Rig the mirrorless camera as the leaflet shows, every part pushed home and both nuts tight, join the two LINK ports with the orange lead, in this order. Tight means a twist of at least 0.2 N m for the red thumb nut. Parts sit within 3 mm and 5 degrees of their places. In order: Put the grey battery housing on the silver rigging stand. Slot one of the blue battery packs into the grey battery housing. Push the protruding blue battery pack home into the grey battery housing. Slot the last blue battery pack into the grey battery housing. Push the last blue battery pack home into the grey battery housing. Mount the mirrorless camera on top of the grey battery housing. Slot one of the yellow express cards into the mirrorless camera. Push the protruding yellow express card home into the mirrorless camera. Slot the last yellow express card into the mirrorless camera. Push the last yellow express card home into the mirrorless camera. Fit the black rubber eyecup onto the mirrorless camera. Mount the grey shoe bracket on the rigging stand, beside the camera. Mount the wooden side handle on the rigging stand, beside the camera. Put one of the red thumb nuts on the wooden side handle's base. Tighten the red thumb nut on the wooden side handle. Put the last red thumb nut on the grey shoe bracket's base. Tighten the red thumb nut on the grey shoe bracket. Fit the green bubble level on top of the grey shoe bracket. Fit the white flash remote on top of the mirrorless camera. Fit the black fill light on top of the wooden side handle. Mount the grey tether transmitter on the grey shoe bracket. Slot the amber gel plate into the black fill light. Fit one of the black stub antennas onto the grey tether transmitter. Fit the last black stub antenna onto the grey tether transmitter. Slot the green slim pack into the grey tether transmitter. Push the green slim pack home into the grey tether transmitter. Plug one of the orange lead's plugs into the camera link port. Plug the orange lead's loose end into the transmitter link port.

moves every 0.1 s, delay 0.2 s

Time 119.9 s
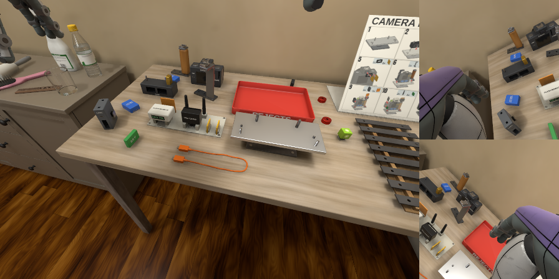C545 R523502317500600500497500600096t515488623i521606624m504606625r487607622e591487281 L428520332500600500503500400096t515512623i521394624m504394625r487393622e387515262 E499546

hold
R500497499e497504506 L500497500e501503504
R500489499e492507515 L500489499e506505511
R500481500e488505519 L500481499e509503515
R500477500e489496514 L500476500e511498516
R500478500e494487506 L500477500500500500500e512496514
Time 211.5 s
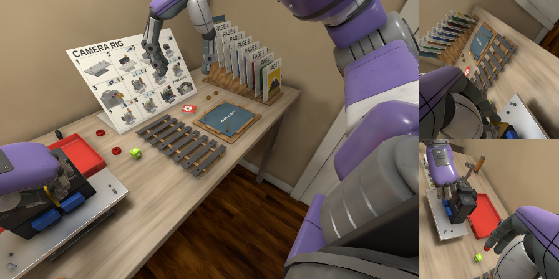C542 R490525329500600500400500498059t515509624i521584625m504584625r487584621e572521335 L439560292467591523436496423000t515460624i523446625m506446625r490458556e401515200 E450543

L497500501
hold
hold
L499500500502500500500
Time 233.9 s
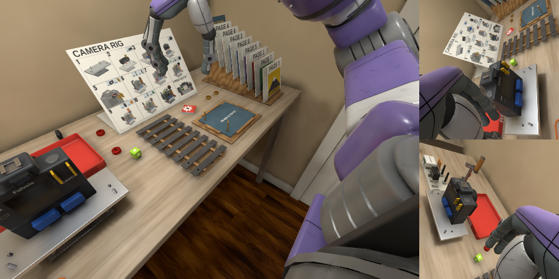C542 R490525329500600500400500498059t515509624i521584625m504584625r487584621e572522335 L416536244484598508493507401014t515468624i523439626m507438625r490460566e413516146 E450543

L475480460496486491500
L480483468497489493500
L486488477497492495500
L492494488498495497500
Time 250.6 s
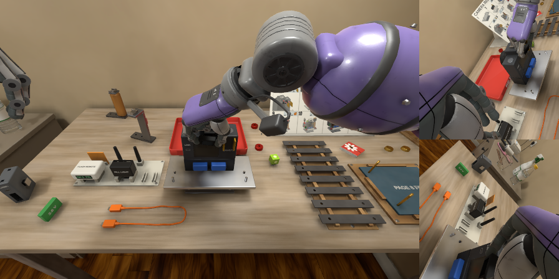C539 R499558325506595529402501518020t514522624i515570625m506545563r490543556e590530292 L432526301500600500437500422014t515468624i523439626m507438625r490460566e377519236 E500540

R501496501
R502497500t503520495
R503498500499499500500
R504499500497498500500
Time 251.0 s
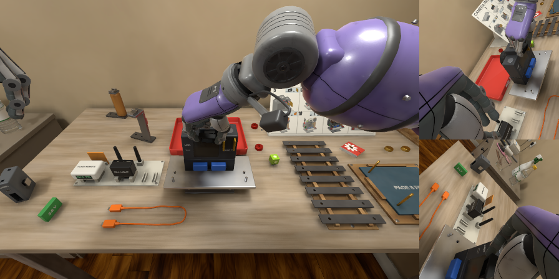C539 R499557325506595530402500518020t514522624i515570625m506545563r490543556e590529292 L432526301500600500437500422014t515468624i523439626m507438625r490460566e377519236 E500540

R503499501493497501500
R503499503490495501500
R502499504487492501500
R502499505485491501500
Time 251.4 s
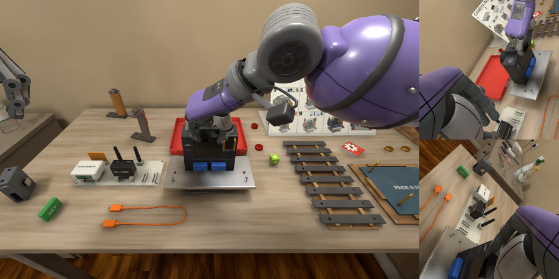C539 R501556325504597524401501514020t515523624i515570625m506545563r490543556e590530292 L432526301500600500437500422014t515468624i523439626m507438625r490460566e377519236 E500540

R501499505485492501500
R500500505488493501500
R499500504492495501500
R499501504495497500500
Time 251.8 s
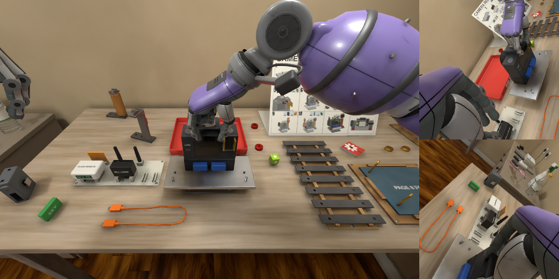C539 R501556326501600504400501502020t515523624i515570625m506545563r490543556e586531295 L432526301500600500437500422014t515468624i523439626m507438625r490460566e377519236 E500540

hold
hold
Rt501518495i502482495
Rt500509498i501491498
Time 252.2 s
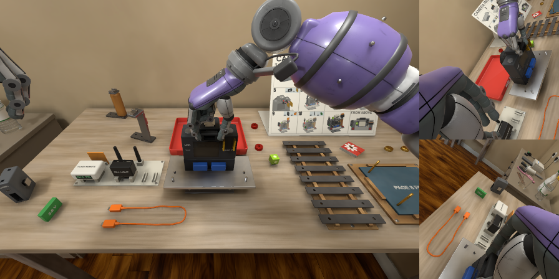C539 R501556327501600498400501498020t516523624i515570625m506545563r490543556e584532296 L432526301500600500437500422014t515468624i523439626m507438625r490460566e377519236 E500540

Rt500499500i501500500
Ri500501500
Rt500499500i500502500
Rt500499500i500502500
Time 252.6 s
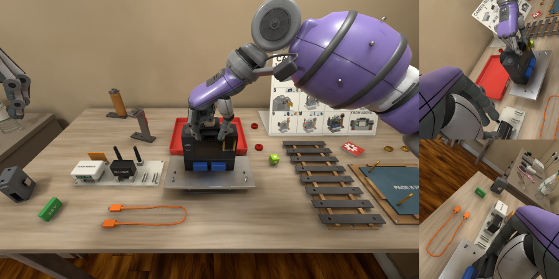C539 R501556327501600498400501498022t516521624i515571625m506545563r490543556e584532296 L432526301500600500437500422014t515468624i523439626m507438625r490460566e377519236 E500540

Rt500497500i500503500
Rt500496500i500504500m500499505r500498504
Rt499497500m500500506r500499505
Rt499499500m500500506r500499505
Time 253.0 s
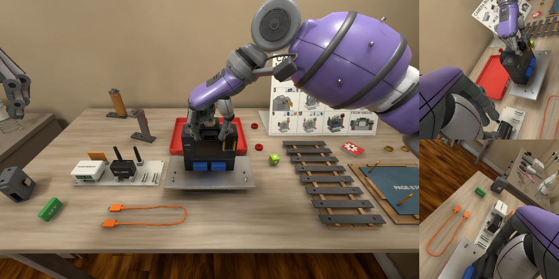C539 R501556327501600498400501499026t516519625i515574625m506545563r490543556e584532296 L432526301500600500437500422014t515468624i523439626m507438625r490460566e377519236 E500540

Rm500500506r500499506
Rm500499505r500499505
Rr500499504
Rm500500502
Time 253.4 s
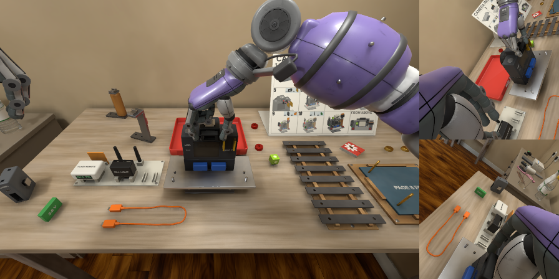C539 R501556327501600498400501499028t515517625i515576625m506544571r490541563e584532296 L432526301500600500437500422014t515468624i523439626m507438625r490460566e377519236 E500540

hold
R500500497
R500500492
R500500488
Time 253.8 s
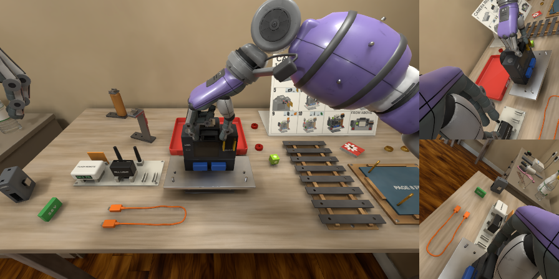C539 R501556327501600498400501498028t515517625i515576625m506544574r490540566e584532296 L432526301500600500437500422014t515468624i523439626m507438625r490460566e377519236 E500540

R500500489
R505500494498500498500e503494499
R511500501496499494500
R516500505494499491500
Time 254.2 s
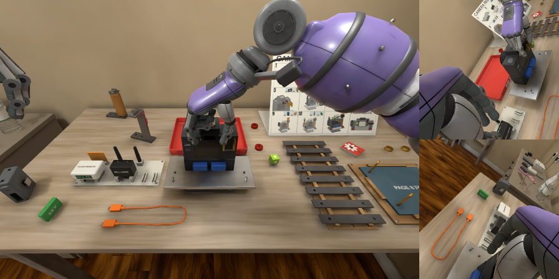C539 R501556323502600498400502499028t515517625i515576625m506544574r490540566e586531295 L432526301500600500437500422014t515468624i523439626m507438625r490460566e377519236 E500540

R517501505494499491500
R513500506496499493500
R506499507
R501499508499500499500
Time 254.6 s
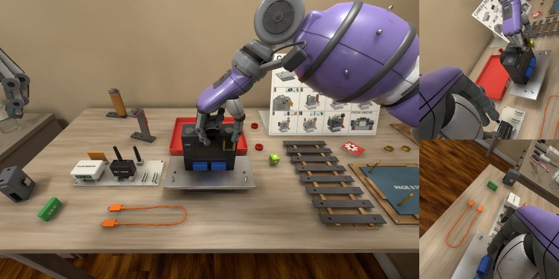C539 R508556325513599490401513496028t515517625i515576625m506544574r490540566e584528296 L432526301500600500437500422014t515468624i523439626m507438625r490460566e377519236 E500540

R500500507
R500499508
R500499508
R500499509
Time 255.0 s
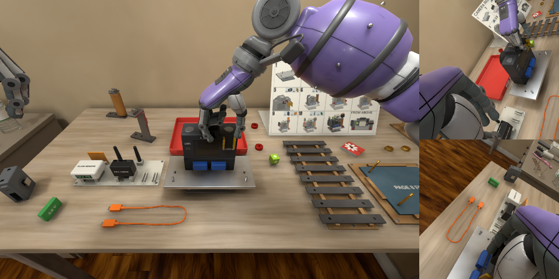C539 R508556328514598489401514496028t515517625i516576625m506544574r490540566e582528297 L432526301500600500437500422014t515468624i523439626m507438625r490460566e377519236 E500540

R500500509i498500500
R500500510
R500500511
R500501512i497501500
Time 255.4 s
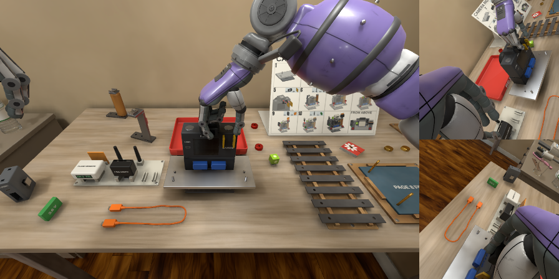C539 R508555330514598489401514495028t515517625i518575626m506544574r490540566e580527298 L432526301500600500437500422014t515468624i523439626m507438625r490460566e377519236 E500540

Ri495501500
Ri494501500
Ri493502499
Ri492502499
